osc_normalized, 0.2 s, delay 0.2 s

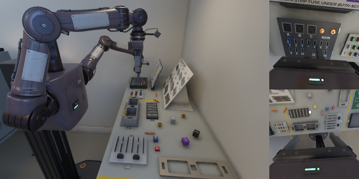R 436 79 356, 0 0 -100, 0 -100 0, 110. L 400 652 69, 1 2 -100, 0 -100 -2, 14. Base. Camera 481 -571 536, -9 90 -43, 100 9 -2

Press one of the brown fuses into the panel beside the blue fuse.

[0.000, -0.002, 0.000, 0.000, 0.000, 0.000, -1.00, -0.007, -0.278, 0.001, -0.011, -0.004, 0.001, 0.74, 0.000, 0.000, 0.000]
